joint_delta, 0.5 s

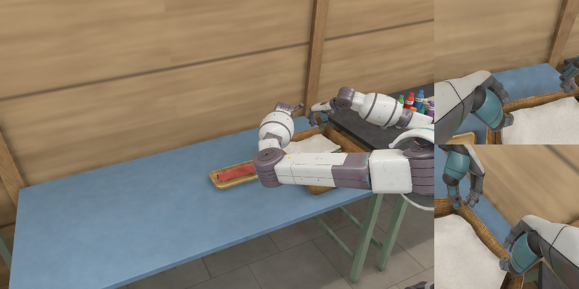R joints 78 27 -54 88 32 -69 28, 882 -75 936, 13 -8 -99, 95 31 10, 24, tips 22 36 153, 29 81 154, 6 80 154. L joints 88 38 -71 83 57 -55 61, 889 122 929, -3 -39 -92, -99 -12 9, 24, tips 21 -36 153, 30 -81 154, 6 -80 154. Torso joints 484. Base. Camera -440 1015 1898, 78 -30 -55, -38 -92 -4

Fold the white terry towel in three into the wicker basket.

R513510523531513453525499t500500500i500500500m500500500 L538514495526505454483499t500500500i500500500m500499500 B500500500
